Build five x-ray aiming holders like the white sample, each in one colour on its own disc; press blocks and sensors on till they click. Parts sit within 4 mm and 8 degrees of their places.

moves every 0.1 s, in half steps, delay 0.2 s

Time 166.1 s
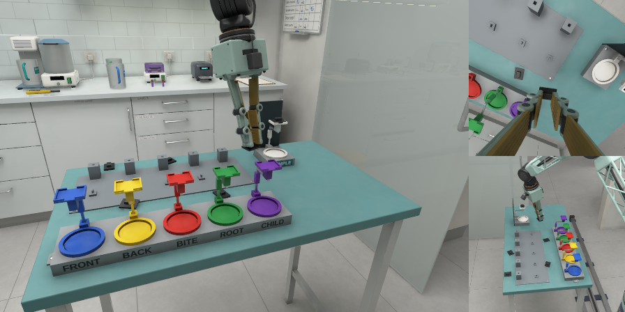C524 R514567431517597481577499563021e453424361

R516470404497534503500
R515472410497530503500
R512476421497522500500
R510480437497512500500
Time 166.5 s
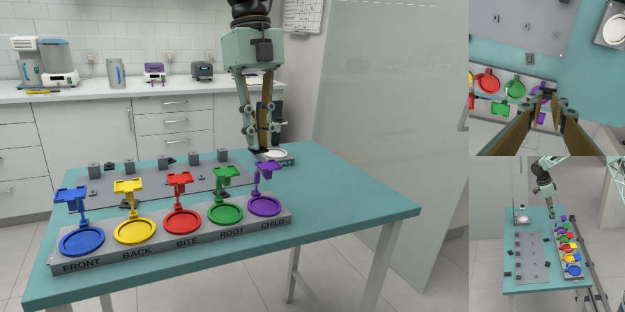C524 R517561411510597477591500542021e455415348

R508488458
R505494473496502501500
R503496489
hold
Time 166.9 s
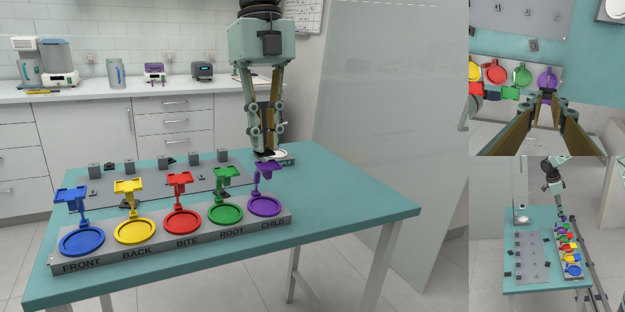C524 R519557399508597476594500534021e455410339

R500500500
hold
R500502497
R503506489
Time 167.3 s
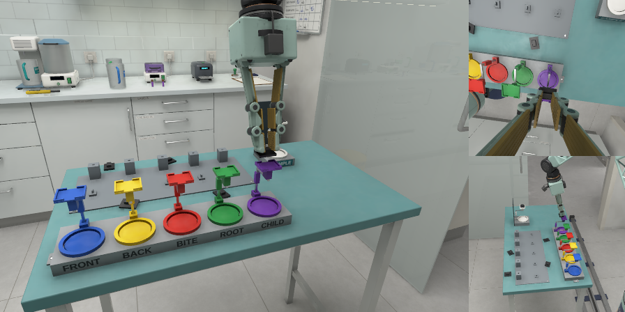C524 R519557398508596475594501534021e455410339

R507512480
R507512478
R505512482
R503508489
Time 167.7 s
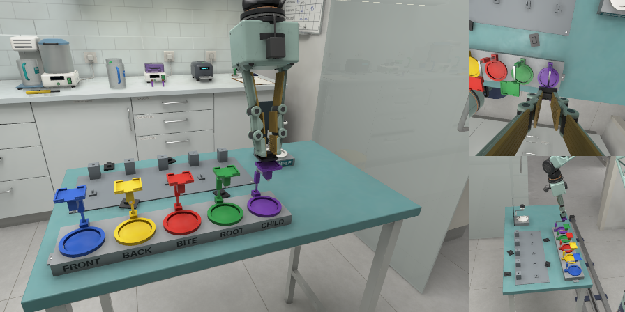C524 R520558395508597475594501534021e456410338

R502508496
R500506500
R500508500
R500508500
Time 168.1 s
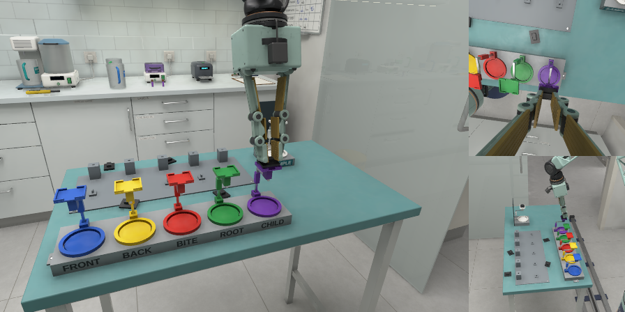C524 R521560393508597475594501534021e457409337

R500508500
R500508500
hold
hold
R500512500
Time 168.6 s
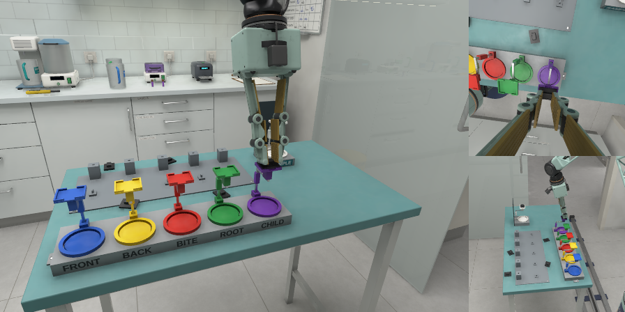C524 R521561393508596475594501534021e457410337

R500520500
R500526500
R500530500
hold
R497526503
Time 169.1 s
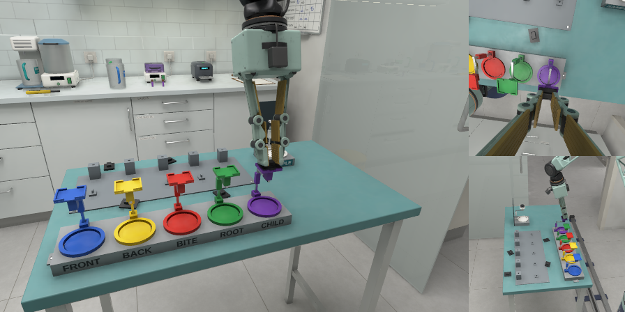C524 R521562393509596475594500534021e457410338

R497514503
R497500506
R497490506
R498484504497500500500
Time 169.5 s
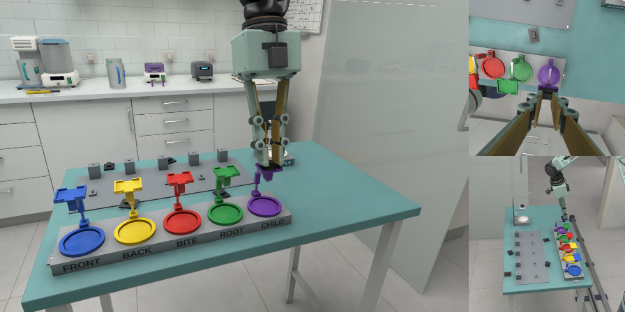C524 R521562393509596475594500534021e457410338

R500486503
R500494503
hold
hold
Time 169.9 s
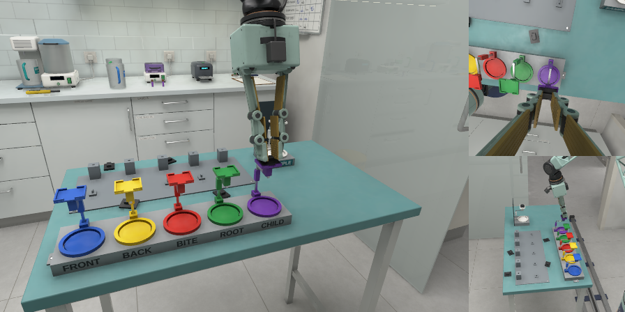C524 R521559394509596474594500534021e456410338

hold
R500508500
R499516499
R500514500
R500506500500500500510
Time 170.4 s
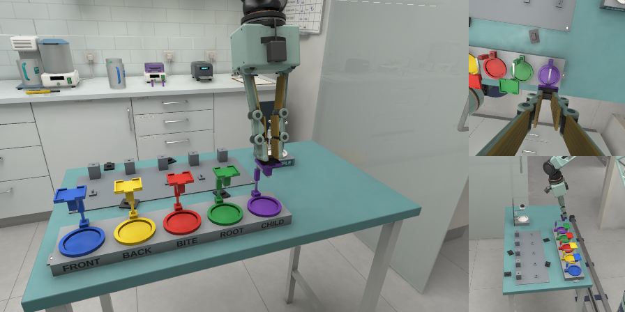C524 R521560394509596474594501534021e457410338

R500504500500500500508
hold
hold
R499500501
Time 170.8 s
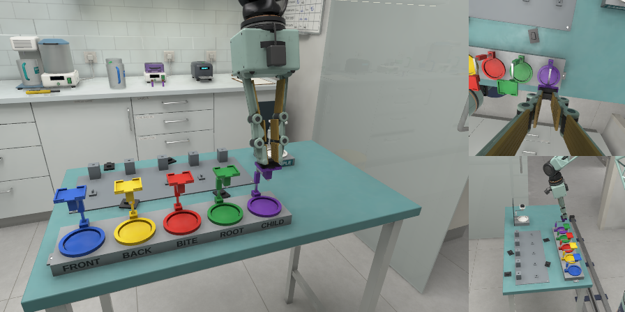C524 R521561394509596474594500534025e457410339

R499486501
R496472504501502501507
R479468519504516502500
R459478538507534502500
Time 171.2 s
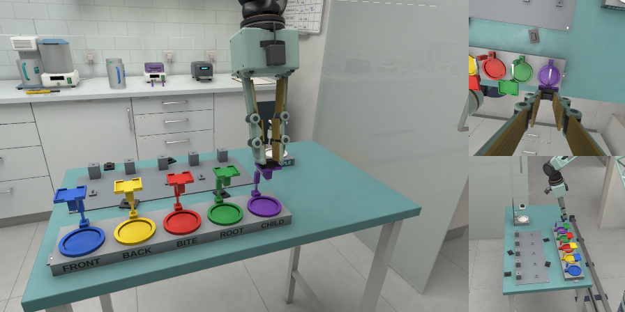C524 R520560394509596474594501534029e457410338

R444496551510552502500
R438512557513564502500
R438524557515570502500
R439534555516572499500
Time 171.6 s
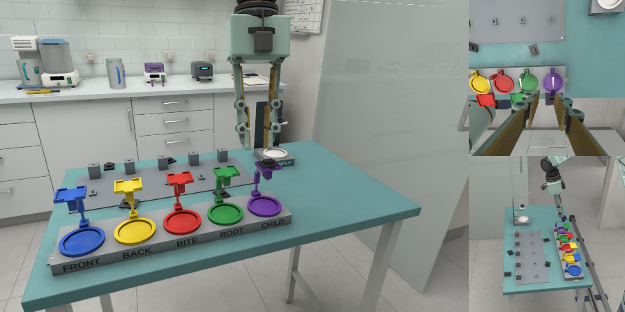C524 R513556401503597477599500511036e454409338

R447548549517572498500
R454562542517570495500
R468572530516568494500
R476576522515566492500
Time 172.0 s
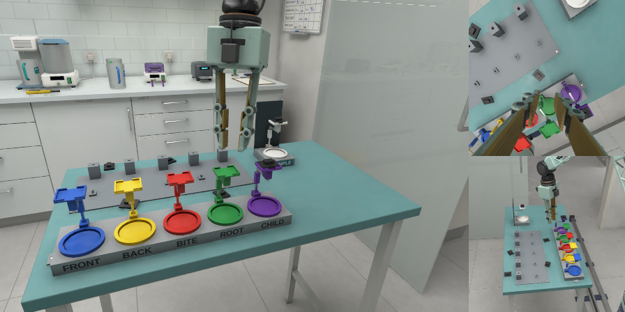C524 R500563412496599487592499460036e452410342

R488574511512552492500
R493562504509534495500
R497544503506518497500
R499528501
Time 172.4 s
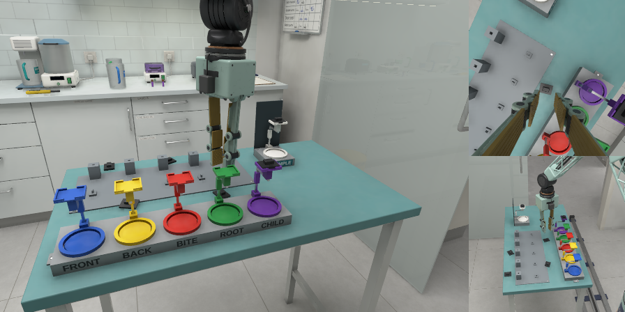C524 R495578417499600497564499423036e452413346

R499514499
hold
hold
hold
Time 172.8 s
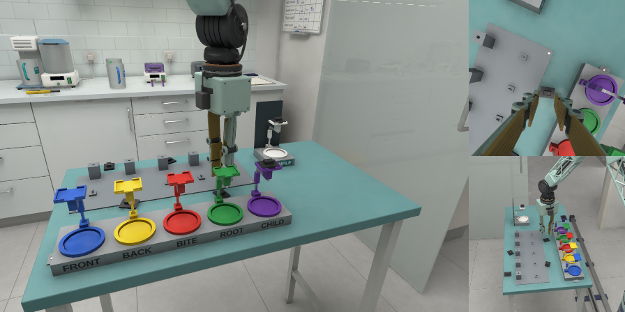C524 R494585418500600499558500418036e453415348

R500516500
R500534500
R500546500
R500542500
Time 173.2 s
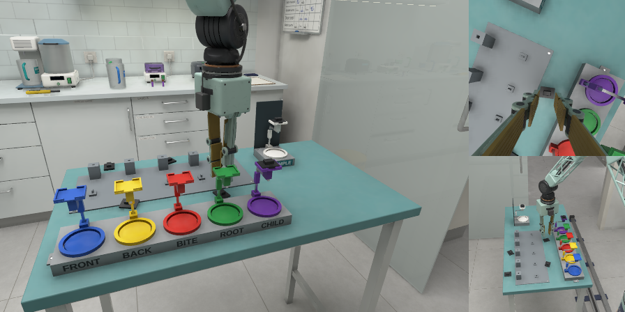C524 R494586417500600500558500418036e453415349

R500532500
R500520500500500500477
R500508500
hold
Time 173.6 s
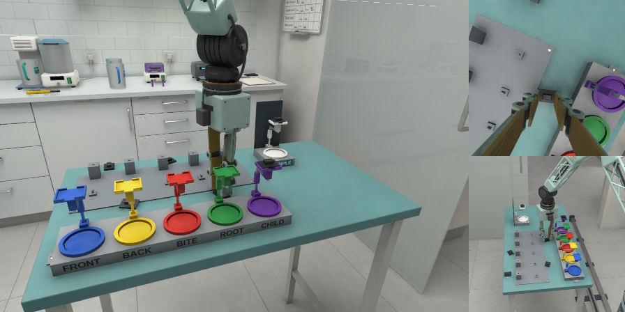C524 R494595417499600499558500418036e456420353

hold
hold
hold
hold
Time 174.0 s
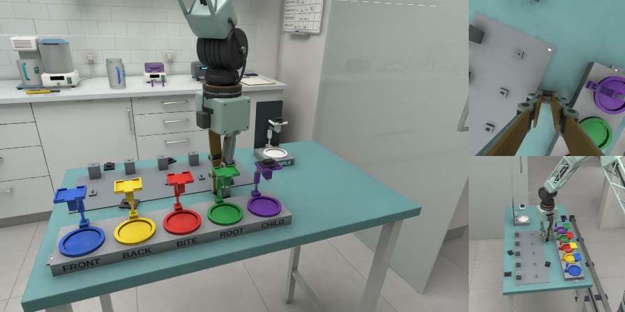C524 R494596417499600499558500418021e456420354

R500484500
R500464500500494500500
R499438496500474500500
R502424493501454499500
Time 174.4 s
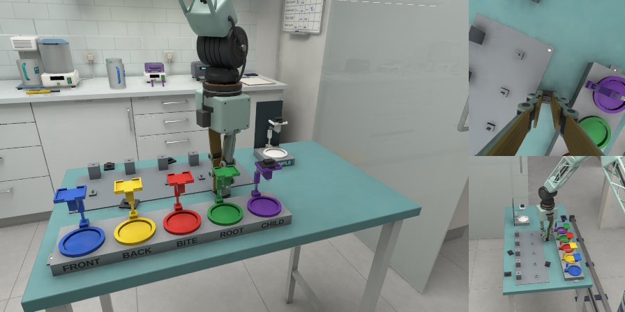C524 R494594417499600499558500419021e456420353

R502418485500440500500
R502422479500434500500
R504426469500434500500
R503432459500434500500
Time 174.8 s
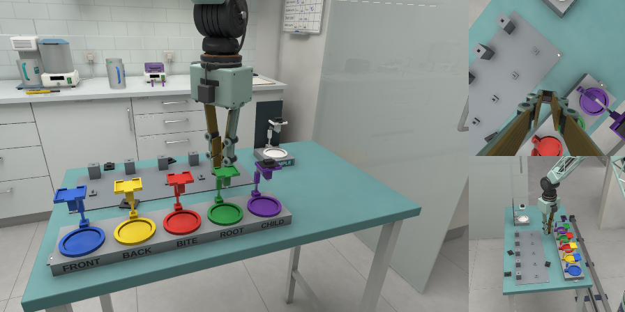C524 R494578415500600501583500445021e451411344

R505440449499432501500
R504448442499432501500
R506454438499436501500
R504460439499442501500
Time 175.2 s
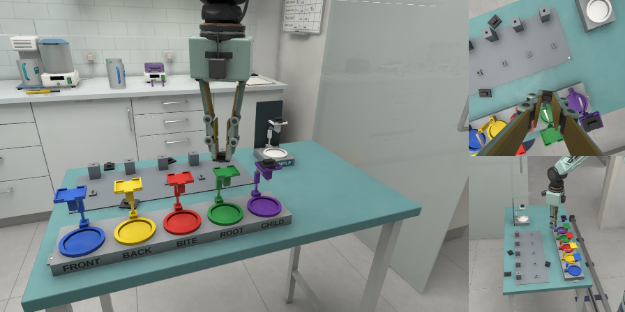C524 R495564406500600502600500493021e447403331

R505472444497456500500
R505484452497472500500
R503500468497486500500
R502510485
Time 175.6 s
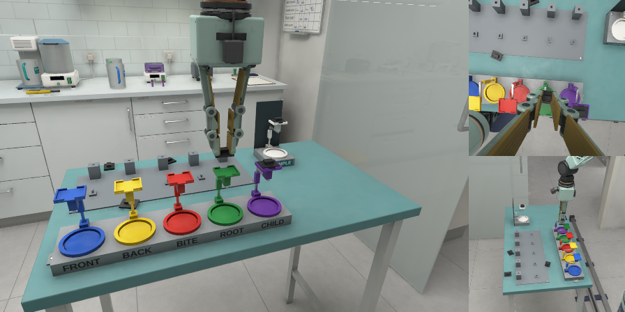C524 R496556393499600503595500530021e443396319

R500510497
hold
hold
hold
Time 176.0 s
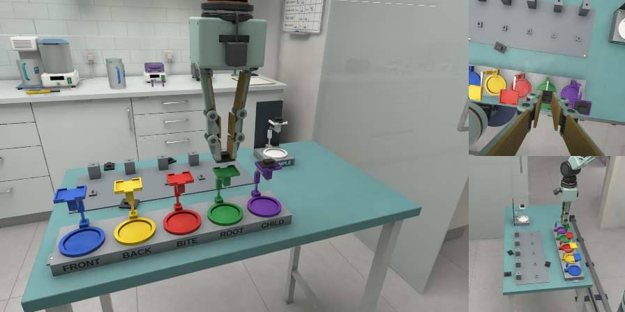C524 R497557390499600502594501534021e443396317

R503508489
R507512478
R507514475
R505510479
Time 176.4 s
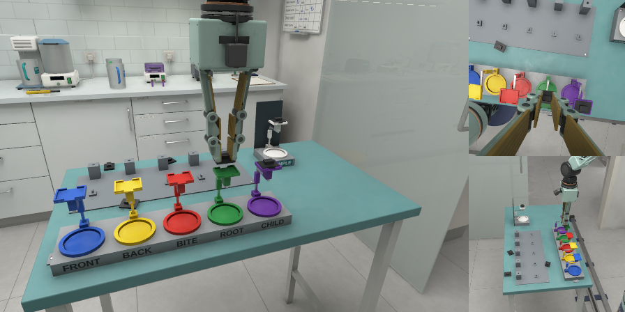C524 R497558389499600502594501534021e444396317

R505510487499500499500
R502508496
R500508500
R500508500
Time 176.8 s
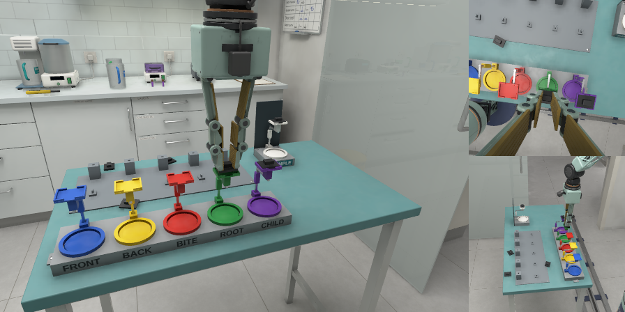C524 R498561385499600502594500534021e445396316

R500508500
R500508500
hold
hold
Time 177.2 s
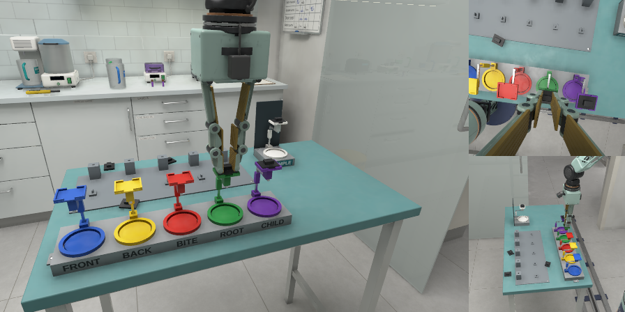C524 R498562385499600502594500534021e445396317

R500514500
R500522500
R500528500
R499532501
R499534501
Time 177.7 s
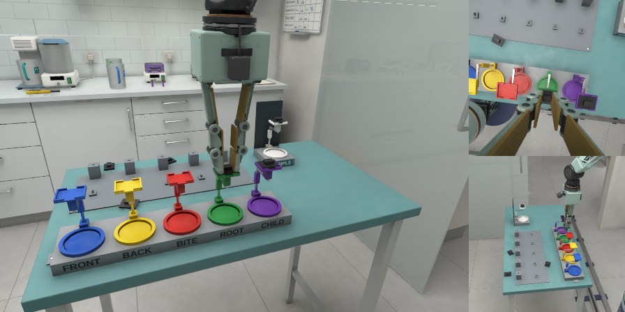C524 R498562385499600502594500534021e445396317

R499530501
R500518500
R500504500
R499494501497500500500
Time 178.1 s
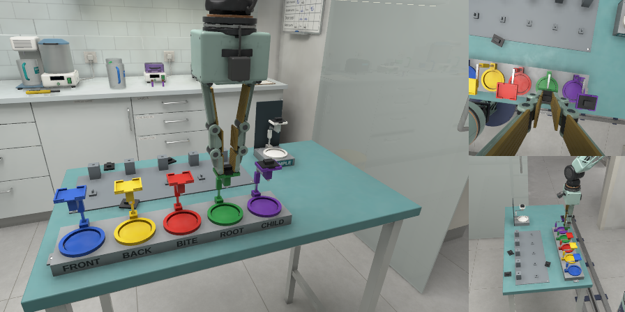C524 R498562385499600502594500534021e446396317

R500484503
R500484503497500500500
R500494500
hold
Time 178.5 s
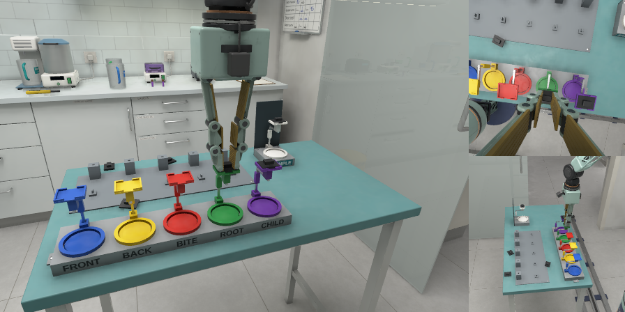C524 R498560385499600501594500534021e445396316

hold
R500506500
R500514500
R500514500
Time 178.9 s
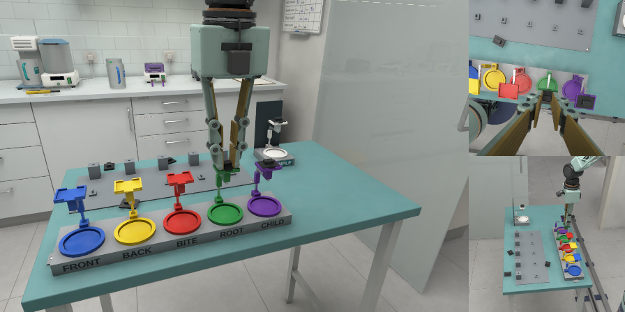C524 R498560385499600501594500534021e445396316

R499506499500500500510
R499502499499500499508
hold
hold
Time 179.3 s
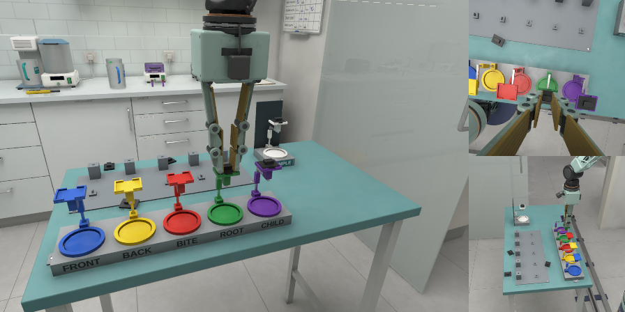C524 R498562385499600501594500534022e445396317

R500500500
R500484503
R497470506500500500507
R483470526500498500500
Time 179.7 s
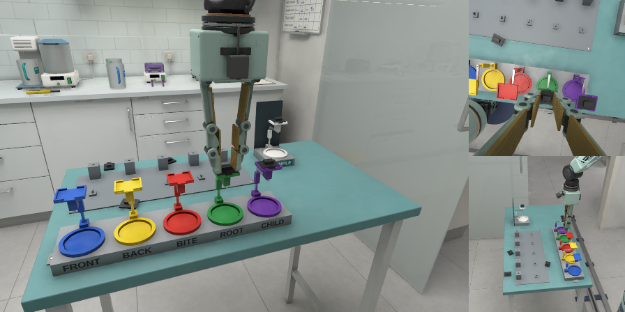C524 R498562385500600500594500534029e445396317

R468486554499496501500
R454508577499492501500
R449526587500486500500
R446534590501484501500
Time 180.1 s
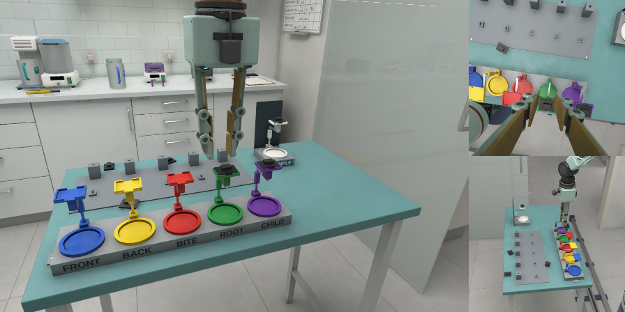C524 R493557393500600500593501536036e442396318

R445536591501484501500
R445534591504484502500
R445536591504484502500
R445536588504484502500
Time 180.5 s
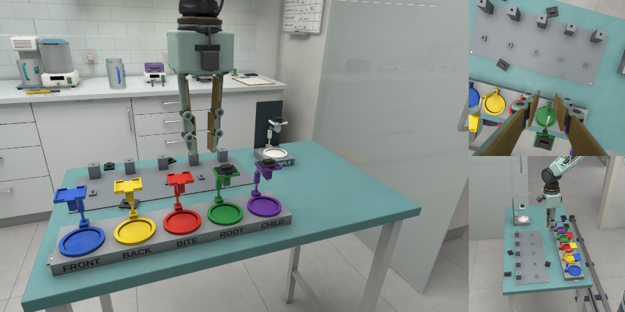C524 R482564412500600498589501546036e440402333

R445536591504484502500
R445534591504484502500
R445536591504484502500
R445536591504484502500
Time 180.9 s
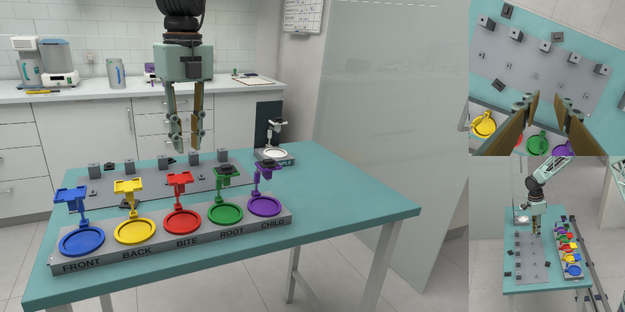C524 R470571431500600498583501556036e437409348

R446536590504486502500
R448534588504486502500
R448534585504486502500
R454530574504490502500
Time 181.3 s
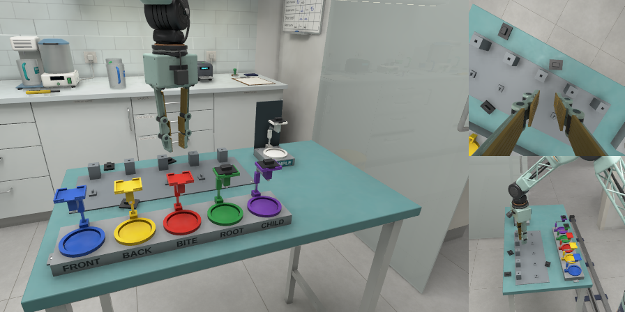C524 R458579451500600498576502565036e433419363

R463524561
R477516540
R486510523
R495504513
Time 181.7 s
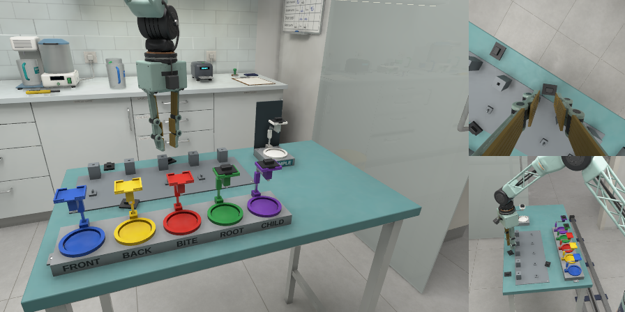C524 R449584465500600497572502570036e428428375

R498500504
hold
hold
R500516500
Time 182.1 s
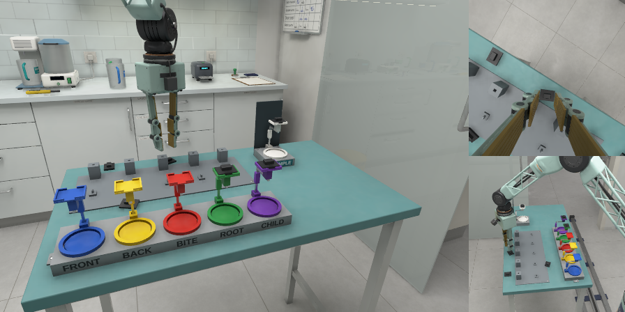C524 R448585467499600499572501570036e428430376

R501534501500498500500
R501546501
R501542499
R501530499
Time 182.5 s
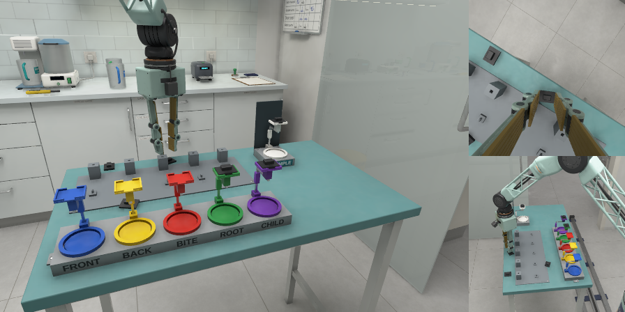C524 R448590468499600499571501570036e428431378

R500518500501500499477
R500510500
hold
R500502500
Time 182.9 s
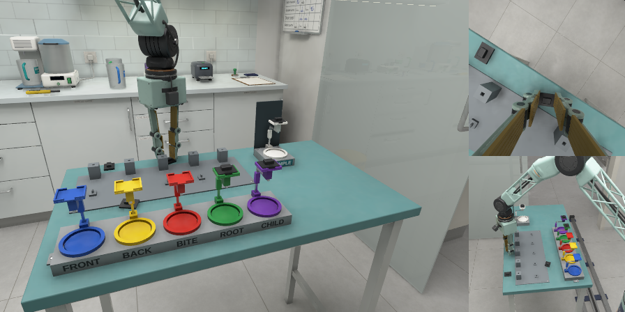C524 R448596467500600499571501570030e429434381

hold
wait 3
R500482500
R500458497
R503424486501504501500
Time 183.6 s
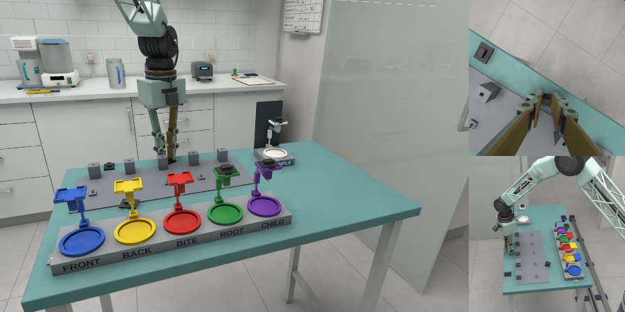C524 R448596467500600499571501570021e429434381

R508404473501508501500
R515400454499512501500
R520412439499514501500
R525428423497514503500
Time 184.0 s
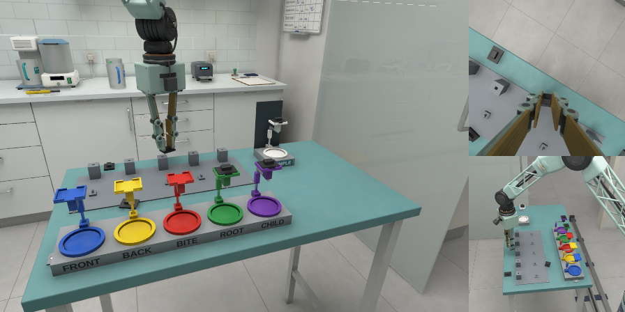C524 R449582465500600501573500568021e428426372

R527440411497514503500
R530454405496516501500
R530462399497516500500
R530472397497516500500
